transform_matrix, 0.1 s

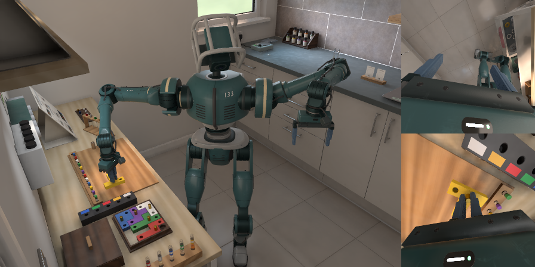R 288 -469 79, 0 0 -100, 98 -20 0, 11. L 345 380 355, 0 0 -100, 0 -100 0, 110. Base. Camera 1408 141 1013, -85 -14 -51, -14 99 -4
right matrix: 0.196 0.981 0.002 0.288 0.981 -0.196 -0.003 -0.469 -0.003 0.002 -1.000 0.079; gripper: 0.011
left matrix: 1.000 0.001 0.000 0.345 0.001 -1.000 0.000 0.380 0.000 0.000 -1.000 0.355; gripper: 0.110
base: 0.000 0.000 0.000

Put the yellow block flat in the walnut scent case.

right matrix: 0.329 0.944 0.002 0.312 0.944 -0.329 -0.003 -0.454 -0.002 0.003 -1.000 0.104; gripper: 0.000
left matrix: 1.000 0.001 0.000 0.345 0.001 -1.000 -0.001 0.380 0.000 0.001 -1.000 0.355
